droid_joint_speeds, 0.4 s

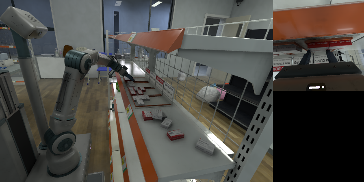R joints -36 17 30 89 -64 63 -93, 484 420 980, 80 1 -60, -1 100 0, 52. Torso joints 257. Base. Camera 290 -560 1280, 22 90 -38, 98 -21 5

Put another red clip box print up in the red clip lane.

[0.06, -0.08, 0.01, -0.05, 0.13, 0.01, -0.05, 0.53, 0.000, 0.000, 0.000, 0.000]
